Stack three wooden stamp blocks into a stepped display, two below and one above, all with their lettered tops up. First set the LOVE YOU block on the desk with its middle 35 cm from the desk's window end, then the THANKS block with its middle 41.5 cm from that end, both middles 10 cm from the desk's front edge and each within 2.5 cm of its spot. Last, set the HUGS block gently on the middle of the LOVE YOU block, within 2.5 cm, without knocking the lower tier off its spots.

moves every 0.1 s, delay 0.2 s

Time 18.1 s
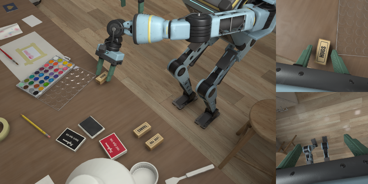C547 R492662522500600500435500576110e470627593 L461702455469587462422500563050e555647467

L500500499500500500460
L500500500500500500460
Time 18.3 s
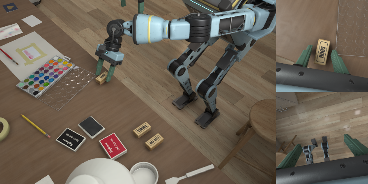C547 R492662522500600500435500576110e470627593 L461702455469587462422500563050e555647467

L500500500500500500470
hold
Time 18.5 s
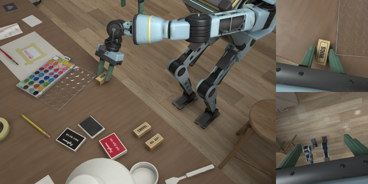C547 R492662522500600500435500576110e470627593 L461702454469587462422500563030e555647467

hold
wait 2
L500489500
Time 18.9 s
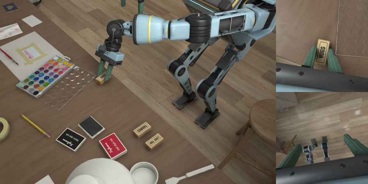C547 R492662522500600500435500576110e470627593 L461702454469587462422500563029e555647467

L502478498
L510474485500501500500
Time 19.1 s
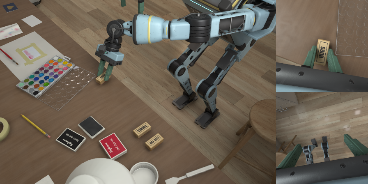C547 R492662522500600500435500576110e470627593 L461700455469587462422500563029e555646467

L519478471500502500500e521482470
L525484461500502500500e526484464
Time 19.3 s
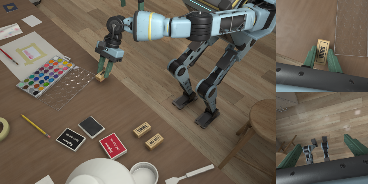C547 R492662522500600500435500576110e470627593 L463695452469587462423500563029e557643465

L527491458500502500500e529488464
L527495458500503500500
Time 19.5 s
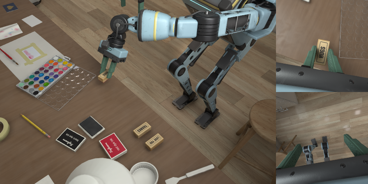C547 R492662522500600500435500576110e470626594 L468691444468587462424500565029e562639457

L528496457500503500500
L527495457500502500500
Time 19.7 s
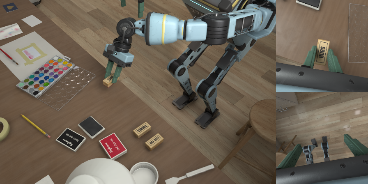C547 R492662522500600500435500576110e469627593 L475690435467587463425500566029e569638449

L527497458500502500500
L527499458500502500500e528499478
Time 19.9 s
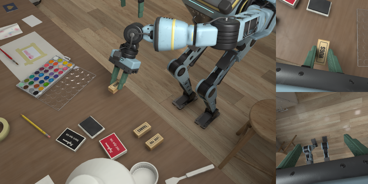C547 R492662522500600500435500576110e470627593 L481689425466587463426500568029e576638442

L528500457500502500500e528500480
L528499457500503500500e527501482
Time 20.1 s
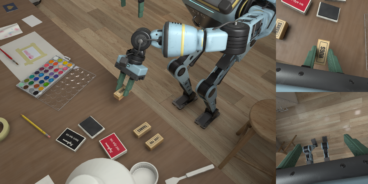C547 R492662522500600500435500576110e470627593 L487688416466587464427500569029e582638437

L527500458500503500500
L527501458500502500500
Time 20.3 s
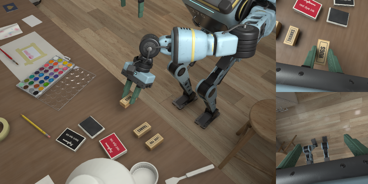C547 R492662522500600500435500576110e470626594 L493688407465587465429500570029e589638433

L527502457500502500500
L526501458499503500500
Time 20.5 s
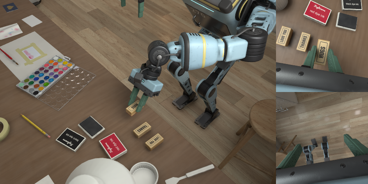C547 R492662522500600500435500576110e470626594 L499689398464587465430500572029e594640430

L526503460499503500500e520504492
L523506465500502500500
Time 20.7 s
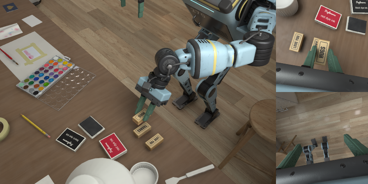C547 R492662522500600500435500576110e470626594 L505689388464587466432500573029e599641428

L518507471500502500500
L511511482
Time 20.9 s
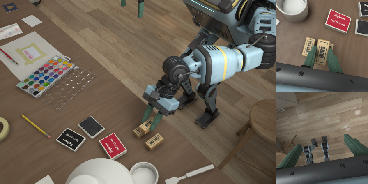C547 R492662522500600500435500576110e470626594 L510690381463587467433500574029e602642427

L505512492
L501508498
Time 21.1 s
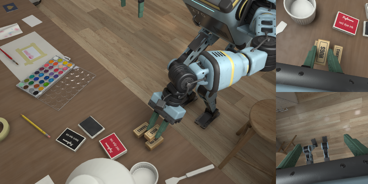C547 R492662522500600500435500576110e470626594 L513693376463587467434500575029e604644426

hold
hold
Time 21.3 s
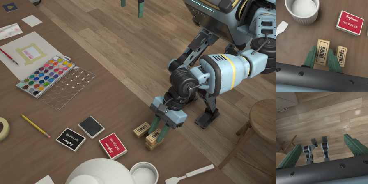C547 R492662522500600500435500576110e470626594 L514694375463587467434500575029e604645426

hold
L500503500
L499505500
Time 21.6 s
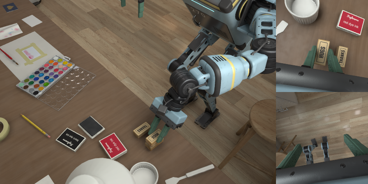C547 R492662522500600500435500576110e470626594 L514695376463587467434500575029e604645426

L499505500500500501500
L500504500
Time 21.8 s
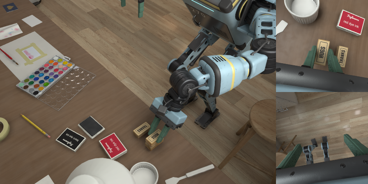C547 R492662522500600500435500576110e470626594 L513696376463587467434500575029e604646426

hold
hold
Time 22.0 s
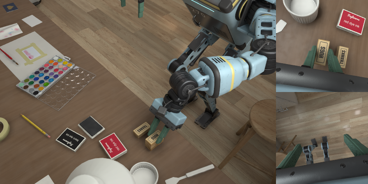C547 R492662522500600500435500576110e470626594 L513696376462586467434500575029e604646425

hold
L500500500
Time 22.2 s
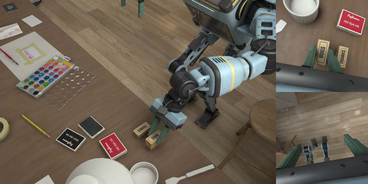C547 R492662522500600500435500576110e470626594 L513696376462586467434500575029e604646425

hold
hold
hold
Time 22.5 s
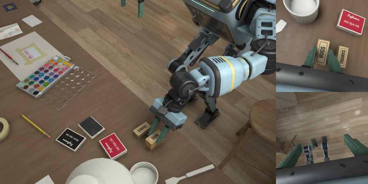C547 R492662522500600500435500576110e470626594 L513696376462586467434500575029e604646425

L500500500500500500521
hold
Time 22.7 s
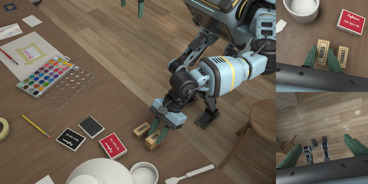C547 R492662522500600500435500576110e470626594 L513696376462586467434500575029e604646425

hold
hold
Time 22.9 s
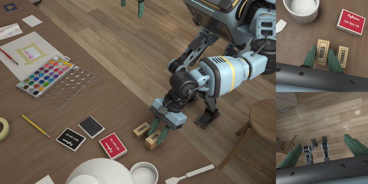C547 R492662522500600500435500576110e470626594 L513696376462586467434500575045e604646425

L500497500500500500520
L500489500
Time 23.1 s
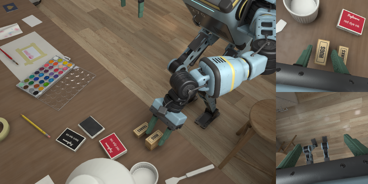C547 R492662522500600500435500576110e470626594 L513696376462586467434500575050e604646425

L500477500500500500526
L502465501
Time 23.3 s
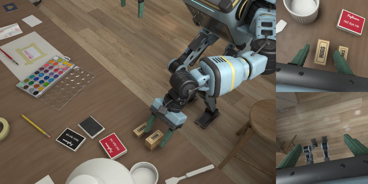C547 R492662522500600500435500576110e470626594 L513694376462586467434500575070e604646425

L504458503500500500527
Re500500500 L507458505e506479502
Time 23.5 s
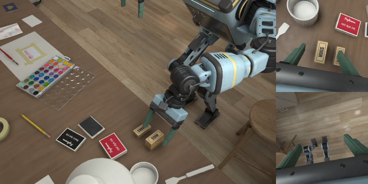C547 R492662522500600500435500576110e470626594 L514687376462586467434500575090e604643426

L509463507
L510470508
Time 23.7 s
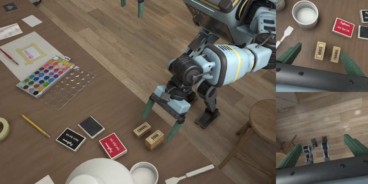C547 R492662522500600500435500576110e470626594 L515678377462586467434500575110e606638426

L508479507
L504490503
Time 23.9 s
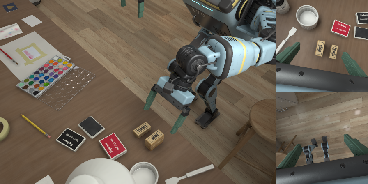C547 R492662522500600500435500576110e470626594 L517671379462586467434500575110e608635426

L501498501
hold
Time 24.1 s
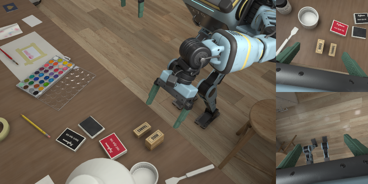C547 R492662522500600500435500576110e470626594 L518668380462586467434500575110e609634426

hold
hold
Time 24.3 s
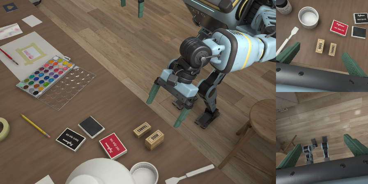C547 R492662522500600500435500576110e470626594 L518668380462586467434500575110e609634426

hold
hold
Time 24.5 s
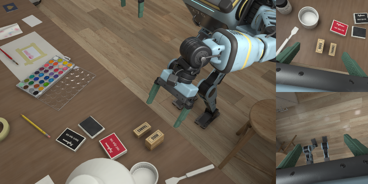C547 R492662522500600500435500576110e470626594 L518668380462586467434500575110e609634426

hold
hold
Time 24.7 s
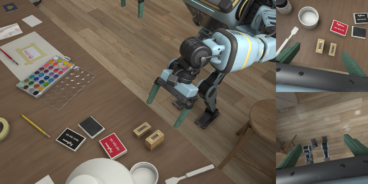C547 R492662522500600500435500576110e470626594 L518668380462586467434500575110e609634426

hold
hold
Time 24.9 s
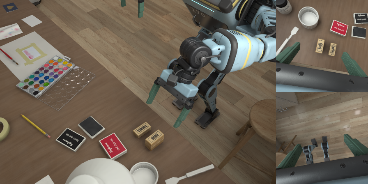C547 R492662522500600500435500576110e470626594 L518668380462586467434500575110e609634426

done
